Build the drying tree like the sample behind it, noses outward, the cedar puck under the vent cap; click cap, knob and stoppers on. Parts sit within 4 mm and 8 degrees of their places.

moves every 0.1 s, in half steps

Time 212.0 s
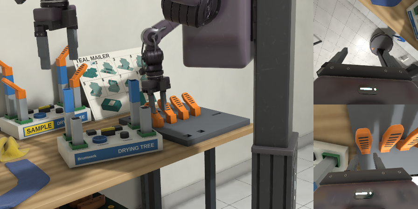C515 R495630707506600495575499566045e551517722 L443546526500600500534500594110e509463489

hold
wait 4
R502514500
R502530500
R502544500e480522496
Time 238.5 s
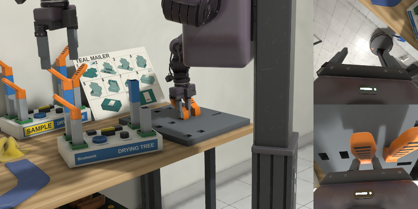C515 R521643731504600495574500567034e569520721 L443546527500600500534500594110e509462489

R500474498
R500448498
R502420498
R496404497500502500500
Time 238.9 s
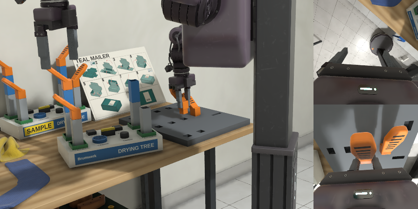C515 R521630731504600495574500567034e576518720 L443546527500600500534500594110e509462489

R470414499500514498500
R441432498500526498500
R422450492502532498500
R418462483502536498500
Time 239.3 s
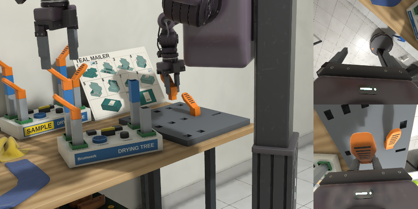C515 R508616730504600495586499550034e573517721 L443546527500600500534500594110e508462489

R432472470502536498500
R450476461502534500500
R468478454502534500500
R479480449502536500500
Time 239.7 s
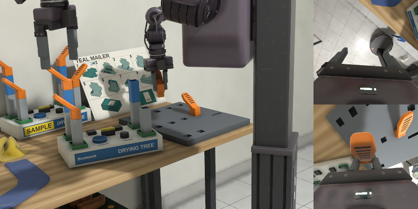C515 R497611721503600496597498525034e564516722 L443546527500600500534500594110e509462489

R485484447502536500500e485492503
R490484445502536500500
R494484444502536498500
R502484443502536498500
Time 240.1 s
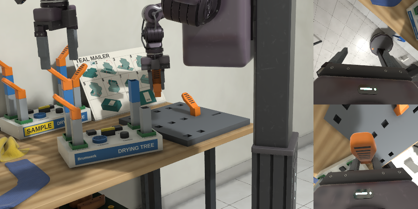C515 R495608709503600497600497498034e562515722 L443546527500600500534500594110e508462489

R502484441502536500500
R504484442500536500500
R502484441500536500500
R500484443502536500500
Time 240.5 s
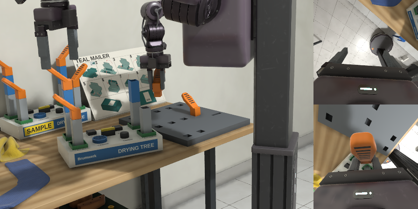C515 R495604697502600497595498470034e560515722 L443546526500600500534500594110e509462489

R498484445502536500500
R496484444500536500500
R494484444500534500500e462488499 Le495500503
R493484446502536500500e456474496
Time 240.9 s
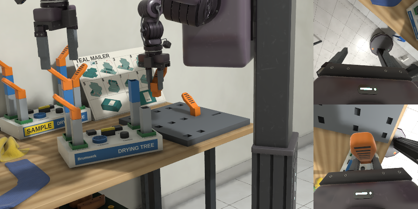C515 R493601684501600498584498446034e554514722 L443546526500600500534500594110e508462489

R490482445502536500500e452470495
R488482445500536500500e447466490
R483482446500536500500e443466488
R481482446500536500500e440468483
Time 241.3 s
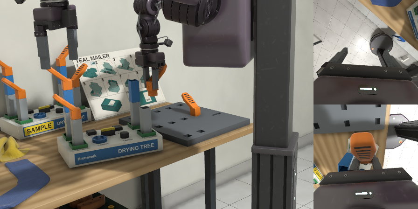C515 R490597672500600499566499425034e543507720 L443546526500600500534500594110e509462489

R479484445500536500500e435468476
R475484445500534500500e436474474
R478490451500530500500e442478473
R483500460500524500500e452480475
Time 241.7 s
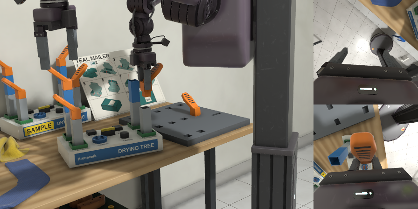C515 R484595661501600499546499411034e529501715 L443546526500600500534500594110e509462489

R490508478500516502500e469490482
R497510491500508502500
hold
R502500500500502500500
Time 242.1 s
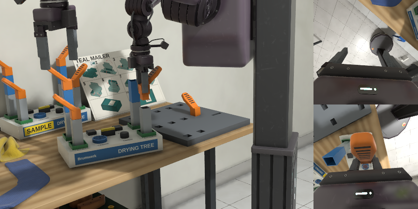C515 R483597659500600500540500408034e525499713 L443546526500600500534500594110e509462489

R502500500
hold
hold
hold
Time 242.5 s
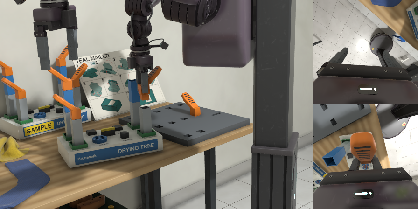C515 R483597659500600500540500408034e525500713 L443546526500600500534500594110e509462489

R504498503
R506498503
hold
hold
R502500500
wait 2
